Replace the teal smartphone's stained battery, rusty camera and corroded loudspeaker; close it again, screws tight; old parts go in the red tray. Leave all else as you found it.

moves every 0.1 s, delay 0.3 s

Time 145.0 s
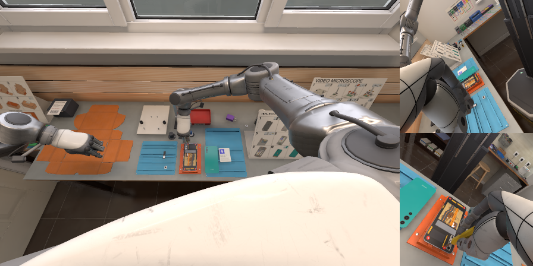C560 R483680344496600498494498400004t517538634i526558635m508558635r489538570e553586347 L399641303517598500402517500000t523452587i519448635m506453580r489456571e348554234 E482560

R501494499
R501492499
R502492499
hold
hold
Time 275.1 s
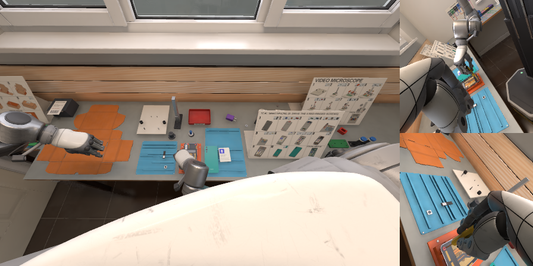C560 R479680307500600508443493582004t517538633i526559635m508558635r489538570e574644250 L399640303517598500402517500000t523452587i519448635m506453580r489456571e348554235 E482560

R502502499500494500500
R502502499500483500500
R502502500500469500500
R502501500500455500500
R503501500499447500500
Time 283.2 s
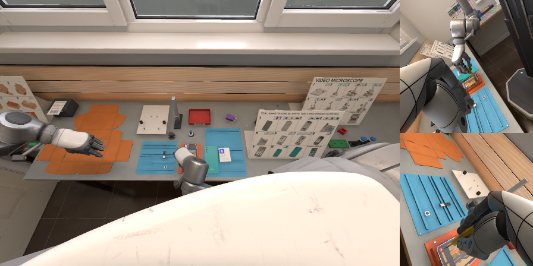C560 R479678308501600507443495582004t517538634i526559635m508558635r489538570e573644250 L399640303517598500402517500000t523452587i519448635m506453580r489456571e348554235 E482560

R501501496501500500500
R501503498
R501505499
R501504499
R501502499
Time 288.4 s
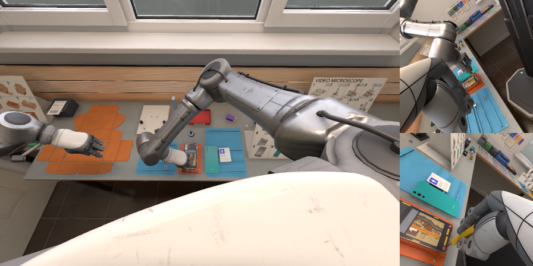C560 R479678307502600496594497467004t517538634i526559635m508558635r489538570e520582342 L399640303517598500402517500000t523452587i519448635m506453580r489456571e348554234 E482560

R502499500499555500500e551508508
R502499500499555500500
R502499500499555501500
R502500499500555501500e560507499
R502500500500555501500
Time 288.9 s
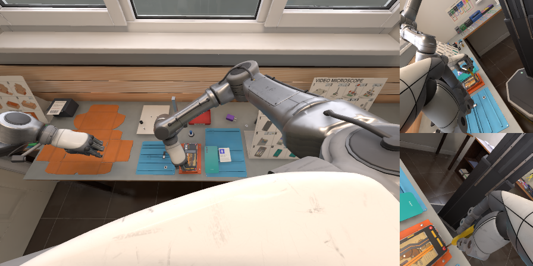C560 R479678307499600496534496406004t517538634i526559635m508558635r489538570e538585345 L399640303517598500402517500000t523452587i519448635m506453580r489456571e348554234 E482560

R502500499500555501500
R502499498500555502500e564530472
R501498496500555503500
R501499496501555502500
R501499497501555502500
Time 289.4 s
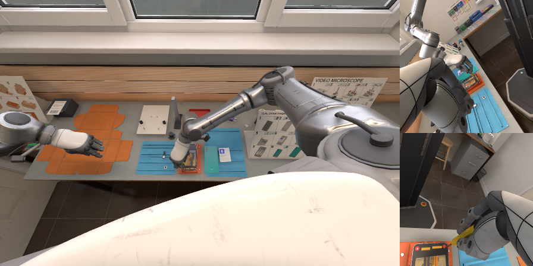C560 R479678308497600499432497426004t517538634i526559635m508558635r489538570e574593341 L399640302518598500402518499000t523452587i519448635m506453580r489456571e348554234 E482560

R500499498502556502500
R501500500502556501500
R501500500502556500500
R501500500503554500500
R500499499503550499500
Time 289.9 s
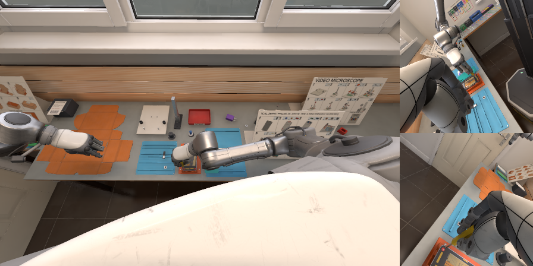C560 R478678308497600502401496516004t517538634i526559635m508558635r489538570e592628298 L399640303517598500402517499000t523452587i519448635m506453580r489456571e347554234 E482560

R501499499502538499500
R501499499502525499500
R501499500502513499500
hold
hold
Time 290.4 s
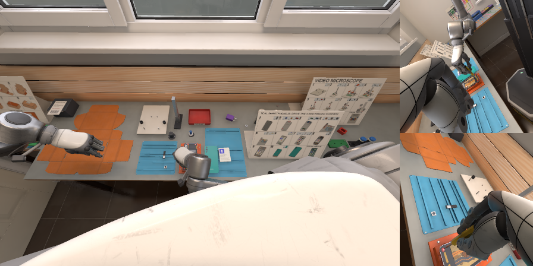C560 R479678308500600504439497579004t517538634i526559635m508558635r489538570e578644260 L399641303518598500402518500000t523452587i519448635m506453580r489456571e348554235 E482560

R501499499501500500500
hold
R501499498
R501500497502500500500
R501500496503500500500
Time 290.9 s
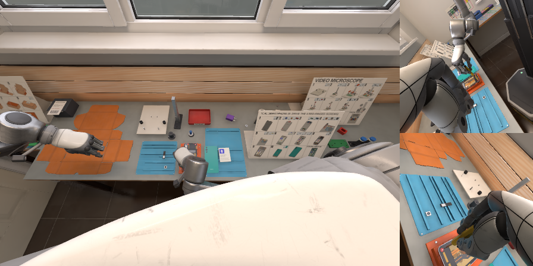C560 R479678308501600505443496582004t517538634i526559635m508558635r489538570e576644258 L399641303517598500402517500000t523452587i519448635m506453580r489456571e348554235 E482560

R501501497503500500500
R501503498
R501504499
R502503499
R502502499
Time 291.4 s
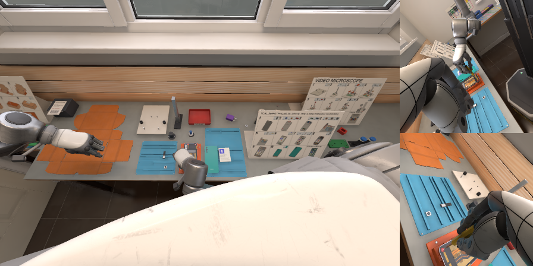C560 R479679307501600509443493582004t517538634i526559635m508558635r489538570e576644256 L399641303517598500402517500000t523452587i519448635m506453580r489456571e348554235 E482560

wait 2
R501499500
hold
R501500500
R501501499
R501503499
R501504499
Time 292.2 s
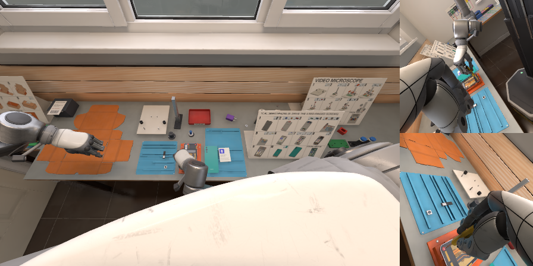C560 R479680307501600509443493582004t517538634i526559635m508558635r489538570e576644256 L399641303517598500402517500000t523452587i519448635m506453580r489456571e348554235 E482560

R502504499
R502503500499498500500
R502502500499489500500
R502502500500478500500
R502501500500464500500
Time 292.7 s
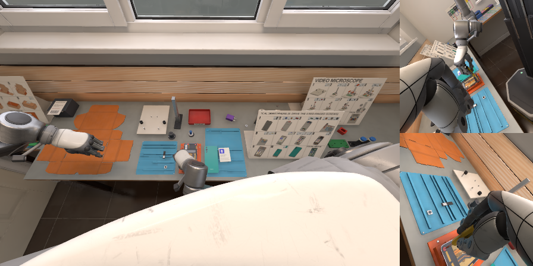C560 R479681307500600509442493581004t517538634i526559635m508558635r489538570e577644256 L399641303517598500402517500000t523452587i519448635m506453580r489456571e348554235 E482560

R502501500500453500500
R503501500499447500500
R503501500498446500500
R503501501498446500500
R503501501498447500500
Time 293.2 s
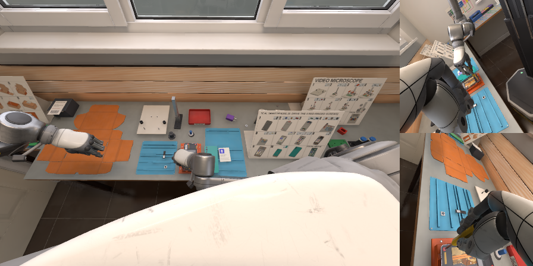C560 R478681307496600509407493537004t517538633i526559635m508558635r489538570e592633288 L399641303517598500402517500000t523452587i519448635m506453580r489456571e347554235 E482560

R503501501498450500500
R503501502498454500500
R503501502498460499500
R503500502498466498500
R503500502499470498500
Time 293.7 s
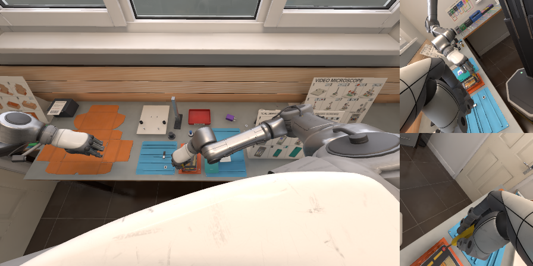C560 R478681306491600503415494447004t517538633i526559635m508558635r489538570e581598336 L399641303517598500402517500000t523452587i519448635m506453580r489456571e347554235 E482560

R502500501499470498500
R502500499500463498500
R501500498500454498500
R500501499500449498500
R500501499500447498500
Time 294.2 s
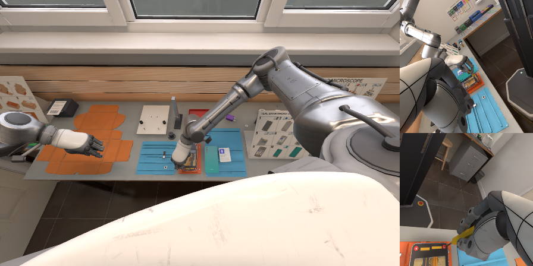C560 R479681307492600498454495411004t517538633i526559635m508558635r489538570e557577350 L399641303517598500402517500000t523452587i519448635m506453580r489456571e348554234 E482560

R500500499500446499500
R500501499501446499500
R500501499502446499500
R501501498502447499500
R501501499502447500500
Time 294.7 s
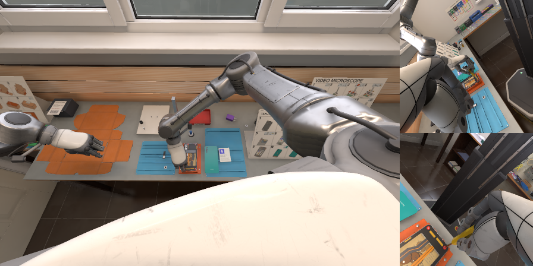C560 R479681307497600493549495413004t517538633i526559635m508558635r489538570e530580346 L399641303517598500402517500000t523452587i519448635m506453580r489456571e348554234 E482560

R501500499502448500500
R501501499502456500500
R500501499501468500500
R501501500501483500500
R501501500501494500500
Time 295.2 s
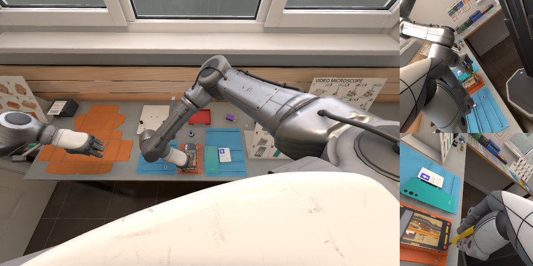C560 R479681307502600495598497479004t517538634i526559635m508558635r489538570e514578340 L399641303517598500402517500000t523452587i519448635m506453580r489456571e348554235 E482560

hold
hold
R501498499
R501496499500501500500
R501494500500508500500
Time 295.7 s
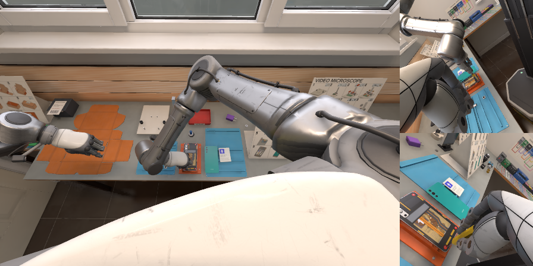C560 R479681307503600497600497508004t517538634i526559635m508558635r489538570e508577338 L399640303517598500402517500000t523452587i519448635m506453580r489456571e348554235 E482560

R501493500500517500500
R502493500500531500500
R502495500499544500500
R502497501498551501500e538507514
R502498501498554501500
